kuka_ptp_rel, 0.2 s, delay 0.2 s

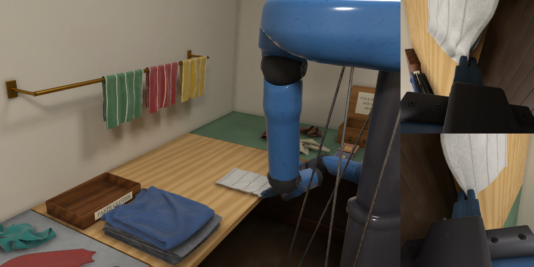R joints -1 0 77 51 -42 -158, 558 -89 19, 62 53 -58, 43 38 82, 3. L joints -52 8 68 -56 -84 13, 456 35 17, 62 54 -57, -43 -37 -82, 3. Torso joints 751. Base. Camera -800 709 769, 90 -28 -33, -29 -96 2

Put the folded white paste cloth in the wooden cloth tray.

R: PTP_REL {A1 -1.64, A2 1.12, A3 4.07, A4 -6.66, A5 -3.96, A6 8.22}
R: GRIP(0.0)
L: PTP_REL {A1 2.37, A2 -1.08, A3 6.85, A4 2.28, A5 -1.45, A6 -6.19}
L: GRIP(5.4)
